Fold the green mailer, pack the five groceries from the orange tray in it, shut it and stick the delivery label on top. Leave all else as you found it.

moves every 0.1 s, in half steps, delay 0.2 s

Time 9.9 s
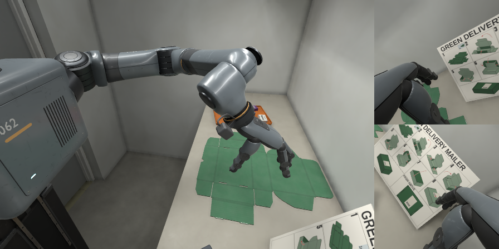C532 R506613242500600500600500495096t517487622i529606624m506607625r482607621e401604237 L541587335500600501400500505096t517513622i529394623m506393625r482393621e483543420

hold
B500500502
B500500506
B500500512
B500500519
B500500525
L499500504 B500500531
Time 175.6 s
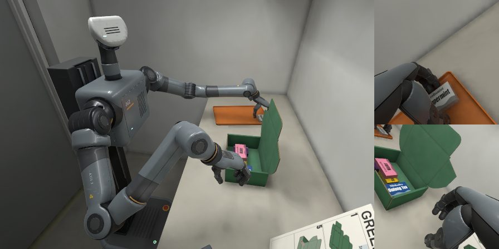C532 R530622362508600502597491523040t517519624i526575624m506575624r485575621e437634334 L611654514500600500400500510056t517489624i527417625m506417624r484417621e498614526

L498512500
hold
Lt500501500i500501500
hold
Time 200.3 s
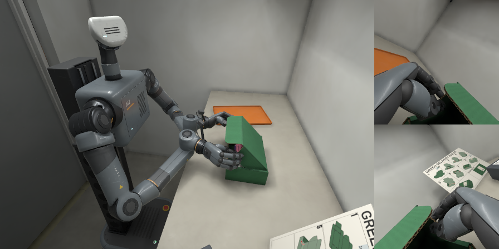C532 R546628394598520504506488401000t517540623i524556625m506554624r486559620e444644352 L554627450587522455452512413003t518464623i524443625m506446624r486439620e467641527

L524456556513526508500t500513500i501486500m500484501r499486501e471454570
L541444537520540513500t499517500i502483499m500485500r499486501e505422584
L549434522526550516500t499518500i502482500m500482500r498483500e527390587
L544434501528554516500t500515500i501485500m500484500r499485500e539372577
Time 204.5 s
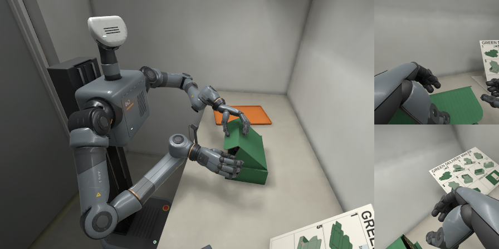C532 R542624382590536522531480407037t516520623i526574624m506573624r485578621e432635334 L547618418506574433406527521050t518486624i527420625m506418625r484416621e491604540

R567494484475450535500t501484500i501515500m500515500e534406449 Lt499503500i500497500m500498500
R571494485477450533500r499510499e545402458
R576498493479454531500r500502499 Lt499503500r500499500
R583502502479458529500r500499500
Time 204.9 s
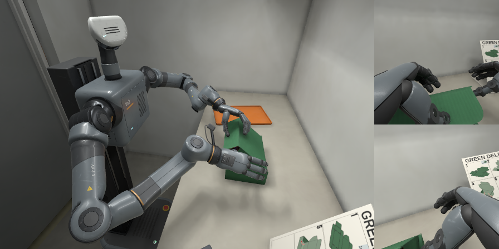C532 R556624379565563543568477430081t517498624i528595625m506595625r483599622e437617321 L548618418506574433406527521054t517487624i527417625m506416625r484416621e491604540

R595508516482462526500r500497500
R602516532485468522500 Lt500502500i500499500
R607520545485472520500
R610524551485472518500
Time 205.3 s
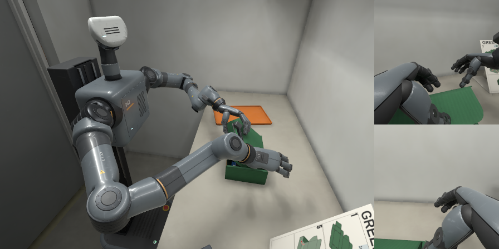C532 R573626382536580549590485458085t517496624i528597625m506597625r483598621e454601320 L548618418506574433406527521056t517489624i527417625m506416625r484415621e491604540

R589540554488478514500e592480585
R560560558493486509500e565500577
R526568553495494503500
R500566540
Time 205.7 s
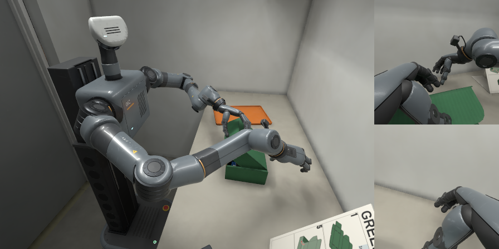C532 R593633393516587546597494477085t517496624i528597625m506597625r483598621e477595336 L548619419506574433406526521058t518490624i527416625m506416625r484415621e491604540

R492546523
R497520510
R500504502
hold
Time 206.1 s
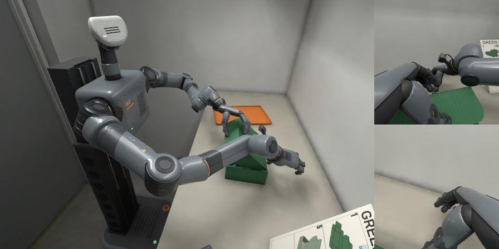C532 R594645400515588545598495479085t517496624i528597625m506597625r483598621e481600344 L548619418506574433406526521058t518490624i527416625m506416625r484414621e491604540

hold
hold
hold
R498498500
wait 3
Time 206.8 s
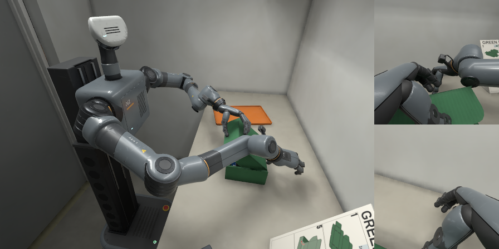C532 R594645400515588545597494478085t517496624i528597625m506597625r483598621e481601344 L548618418506574433406526521058t518490624i527416625m506416625r484414621e491604540

R496500501 L502512500496500487500
R490500502500502500500 L502524500493500477500
R491500503 L506528499495500479500t499501500m500499500
L510526498496500485500
Rt500500499 L515526496498500490500
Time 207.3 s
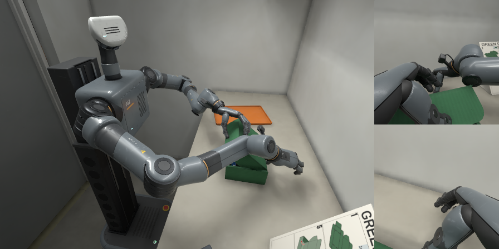C532 R593645400515588545597495478085t517496624i528597625m506597625r483598621e480601343 L548621418512572431409535521059t518491624i527416625m506416625r484415621e488610540

L517526496t498500499
R500500500 L517524496
L517524496500500498500t497498500
Rt499497500 L508526499499500494500
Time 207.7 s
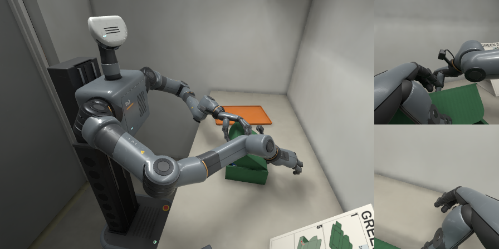C532 R593644401515588545597494477083t517498624i528597625m506597625r483598621e480601343 L550626418517569430412542520061t518493624i527416625m506415624r484415621e486616538

L498526502498500488500
Rt499496500 L489524504496498485500t497496500
Rt499497499 L485520506498498488500
L489514504499500492500t497496500
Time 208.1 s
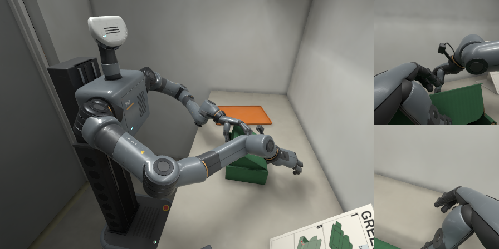C532 R593644401515588545597495477084t517497624i528597625m506597625r483598621e480601343 L551630417520568429414546520062t518494624i527416625m506415624r484414621e483622537

Lt497496500r500503500
Lt497496500r500505500
Rt499497499 Lt497496500
L502502500500498502500t497499500i500496500m500497500r500502500
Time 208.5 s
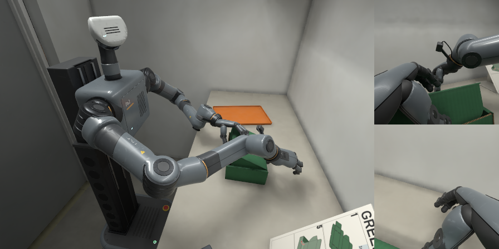C532 R593644401515588545597495477084t517497624i528597625m506597625r483598621e480601343 L549633418524566429417551520061t517493624i527416625m506415624r484411621e478627536

L496506501501498508500t497505500i501491500m500492500r500497500
Rt499496499 L491510503504500517500t498506500i501492500r500496500
L490514502507500523500t498506500e528458516
L490518502506500525500t501503500r500501500e528458514
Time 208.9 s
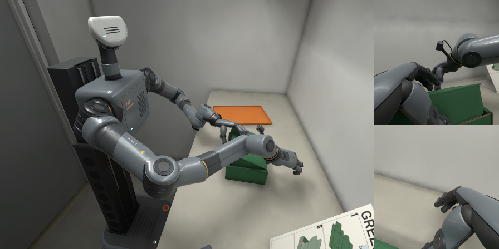C532 R593644401515588545597495477085t517496624i528597625m506597625r483598621e480601343 L548633418522567429414548519069t515495624i528410625m506410625r483408621e478626536

L491518503505500523500t502501500
L494518501505500519500
L496518501504500513500r500504501
Rt500499500 L496516501501500508500t501500500r500505501
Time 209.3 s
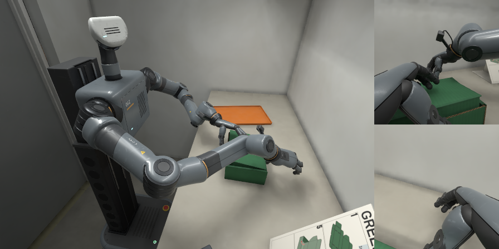C532 R593644401515588545597495477087t516494623i528597625m506597625r483598621e480601343 L546637419510572432408533521076t516499624i528407625m506407624r483404620e483619539

L498512500r501506501
Rt500499500
Rt500499500
Rt501500500 Lr501507501
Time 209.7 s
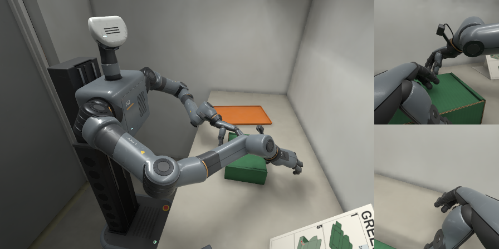C532 R593644401515588545597495477086t516495623i528597625m506597625r483598621e480601343 L546639419507573432407529522075t517499624i528407625m506407624r483404621e484618539

hold
Rt500501500 Lr501507501
Rt500501500 Lr501508501
R502494498t500504500i500498500m500497500r500497500 L500500500t500498500i500502500m500503500r501506500
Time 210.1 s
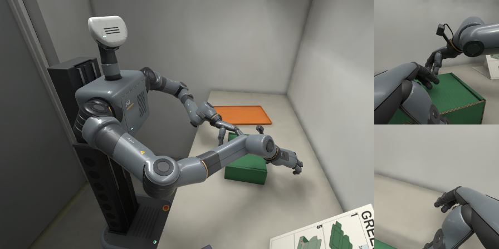C532 R593644401515588545597494477086t517495623i528597625m506597625r483598621e480601343 L546639419508573433407529521075t517499624i528407625m506407624r483405621e484618539

R503472492t500509500i499493500m500491500r501492500 L498480500t500492500i499508500m500509500r501510500
R504448486t500513500i499490500m500488500r501489500 L501460504504500501500t500489500i499511500m500512500r501512500
R501436482t500512500i499490500m500488500r501489500e500460484 L511448520520502491500t500489500i499511500m500512500r501512500
R494436473t500512500i499490500m500488500r501488500e497462479 L516448539535506483500t500490500i499511500m500512500r501512500
R478440458t500511500i499490500m500488500r501488500e477470462 L522452552548508477500t500491500i499511500m500511500r501512500
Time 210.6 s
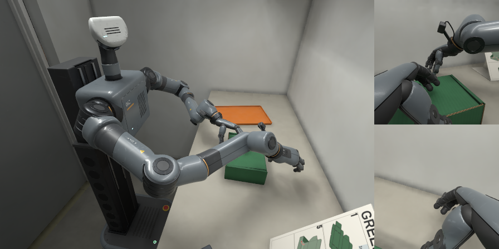C532 R593639399515588545597495477070t517504624i528591625m506589625r484590621e480599341 L546635419507574434407528522062t517493624i527414625m506415625r484414621e485615540

R462446444t500510500i499490500m500488500r501488500 L527456561555508472500t500491500i499505500m500505500r500505500
R451446434t500509500i499489500m500494500r501489500 L529458563557510470500t500496500i499506500m500504500r500505500
R452450440t500508500i499494500m500494500r500494500 L524462556552508476500t501493499i499507499m500503500
R471470465t500502500i499493500r500496500 L513476532531504484500t500499500i500503500m500502500r500502500
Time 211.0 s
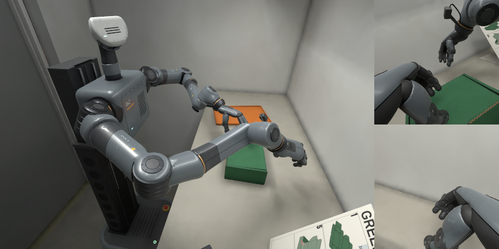C532 R589626390516588545597494477043t517517624i526578625m506574625r485576621e475591333 L551625431519590461414534537037t517481624i526427625m506428625r485427621e490594545

Rt500503500 Lt500494499i500504499m500502500
Ri500496499 L504502503t499500500i500498500m500499500
Rt500507498i500495498m500497499 Lm500499500
Rt500501500i500499500m500499500 Lm500499500
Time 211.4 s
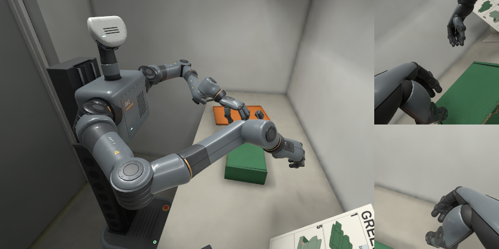C532 R582619382516588545597494477030t517523624i526569625m506569625r485569621e468588326 L555620439530594482420534549029t517477624i525432625m506430625r485430621e490586546

Ri500501500 Lt500501500
R498498498m500501500 L498498498e502492498
R498500500 L498500498
Ri500501500
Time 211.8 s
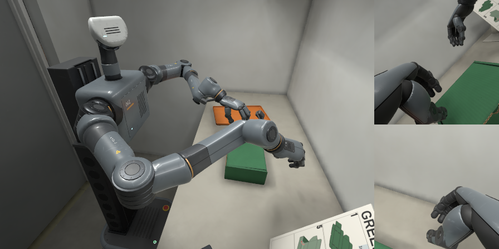C532 R582619382515588545597495477025t517526623i525567625m506567625r486568621e469588327 L555620440530594482420534548030t516476623i526430625m506430625r485430621e490586546

hold
hold
R500498498
R503496496500500498500
R505492491503500492500
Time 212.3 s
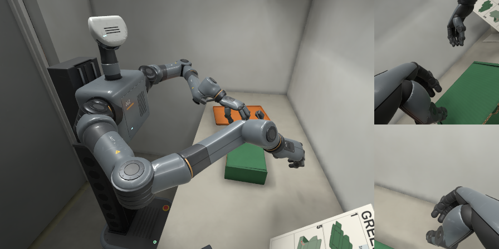C532 R582619382515588545597495477027t517525624i525568624m506568624r486568621e468588326 L555620439529594482420534548030t516477623i526430625m506430625r485430621e491585546

R511488479504502486500
R515482468505504481500
R517474456508502473500
R516466446509502467500
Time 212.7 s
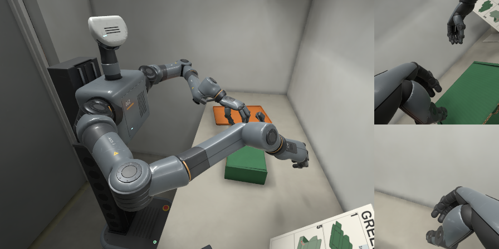C532 R584617379522586547596488476027t517525624i525568624m506568624r486568621e467589326 L555620439529594482420534548030t516477623i526430625m506430625r485430621e491585546

R512458437506502460500
R503452430505500456500
R489448426503498452500
R475448423499494451500
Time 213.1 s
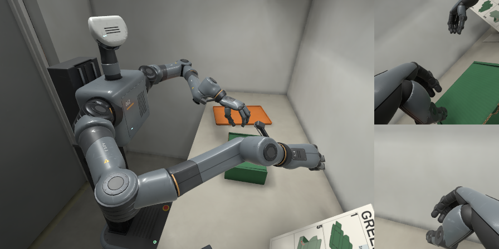C532 R588608367544574550590464474027t517525624i525568624m506568624r486568621e460592321 L555620439529594482420534548030t517477623i526430625m506430625r485430621e491585546

R462458419497492453500
R448466417495490455500
R433474421490486456500e430516481
R421478431486482459500e434508484
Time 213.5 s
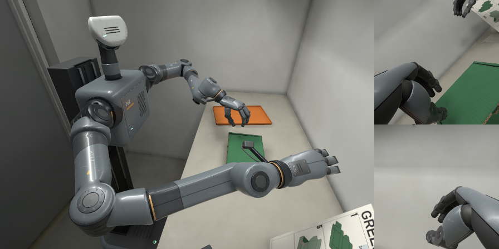C532 R583597349565555552573435478027t517525624i525568624m506568624r486568621e448598317 L555620439529594482420534548030t517477623i526430625m506430625r485430621e491585546

R407488445483476465500e433502486
R397494458480472469500e435496488
R393502472478468474500e439490491
R390510481477466480500e442488493
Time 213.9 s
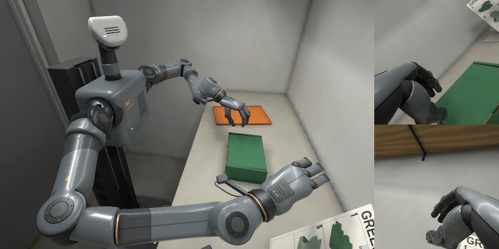C532 R564592335571541557552415496027t517525624i525568624m506568624r486568621e433600313 L555620439529594482420534548030t517477623i526430625m506430625r485430621e491585546

R386518489476462486500e450484494
R387522495475460490500e454480497
R393524500477462494500e460480498
R399526501480462501500e468482499
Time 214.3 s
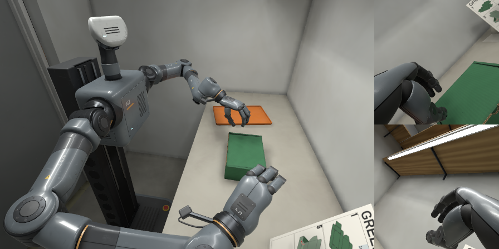C532 R539595331562543566537410524027t517525624i525568624m506568624r486568621e419597311 L555620439529594482420534548030t517477623i526430625m506430625r485430621e491585546

R405524500483464504500e472478500
R417522500485468506500e480478499
R429520499487472506500e486486500
R441514499491476507500e490490500
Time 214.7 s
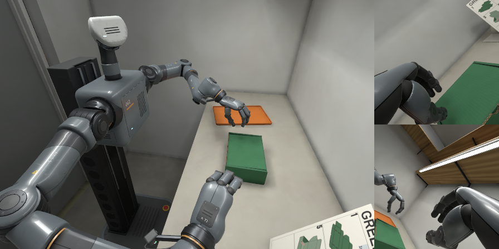C532 R517601332544553572527415545027t517525624i525568624m506568624r486568621e411592311 L555620439529594482420534548030t517477623i526430625m506430625r485430621e491585546

R458510498493482505500
R474506498495490503500
R488502500498494502500
hold
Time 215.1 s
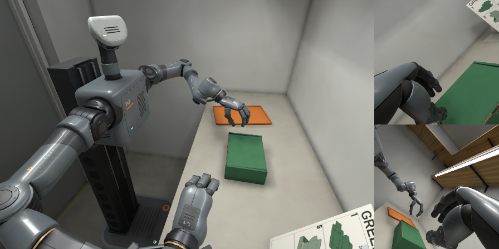C532 R505604331531560574523420555027t517525624i525568624m506568624r486568621e408589311 L555620439529594482420534548030t517477623i526430625m506430625r485430621e491585546

hold
hold
hold
hold
R502500502
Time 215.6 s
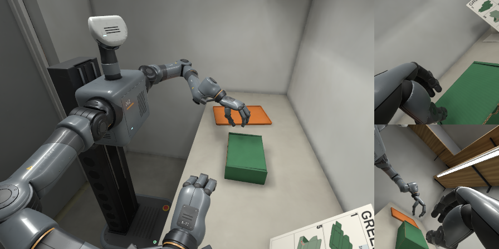C532 R505604331530560574522420556027t517525624i525568624m506568624r486568621e408589311 L555620439529594482420534548030t517477623i526430625m506430625r485430621e491585546

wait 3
B500500502
B500500508
B500500517
B500500526
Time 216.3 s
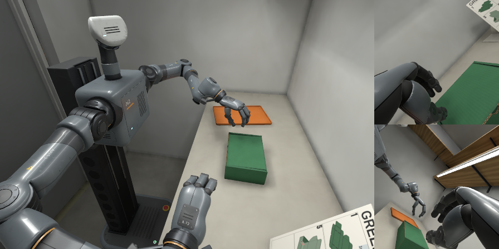C532 R505604332530560574522420556027t517525624i525568624m506568624r486568621e408589311 L555620439529594482419534548030t517477623i526430625m506430625r485430621e491585546

R502500502 L499500504 B500500534
B500500542
R502498502 B500500549
L500500502 B500500554
